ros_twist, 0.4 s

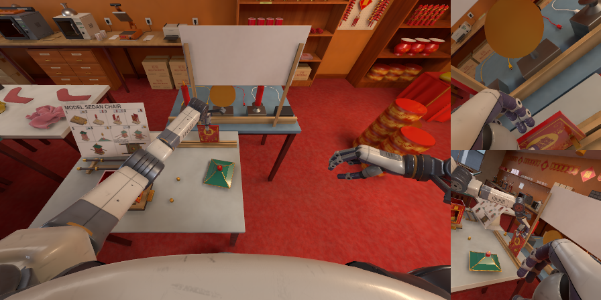R 370 -351 1118, 11 47 -88, 64 64 42, 23, tips 14 28 125, 24 66 126, 6 66 125, -10 40 66, -21 39 59. L 756 100 952, 0 0 -100, -100 0 0, 23, tips 15 -28 124, 24 -66 125, 6 -66 126, -10 -40 66, -21 -39 60. Base. Head 0 51. Camera 126 0 1526, 63 0 -78, 0 -100 0

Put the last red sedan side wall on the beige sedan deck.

right_twist: {linear: {x: 0.000, y: 0.000, z: 0.000}, angular: {x: 0.00, y: 0.00, z: 0.00}}
right_gripper: {position: 0.024}
right_thumb: {thumb_x: 0.000, thumb_y: 0.000, thumb_z: 0.000}
right_index: {index_x: 0.000, index_y: 0.000, index_z: 0.000}
right_middle: {middle_x: 0.000, middle_y: 0.000, middle_z: 0.000}
right_ring: {ring_x: 0.000, ring_y: 0.000, ring_z: 0.000}
right_little: {little_x: 0.000, little_y: 0.000, little_z: 0.000}
left_twist: {linear: {x: 0.000, y: 0.000, z: -0.015}, angular: {x: 0.00, y: 0.00, z: 0.00}}
left_gripper: {position: 0.024}
left_thumb: {thumb_x: 0.000, thumb_y: 0.000, thumb_z: 0.000}
left_index: {index_x: 0.000, index_y: 0.000, index_z: 0.000}
left_middle: {middle_x: 0.000, middle_y: 0.000, middle_z: 0.000}
left_ring: {ring_x: 0.000, ring_y: 0.000, ring_z: 0.000}
left_little: {little_x: 0.000, little_y: 0.000, little_z: 0.000}
cmd_vel: {linear: {x: 0.000, y: 0.000}, angular: {z: 0.000}}
head: {pan: 0.00, tilt: 0.00}
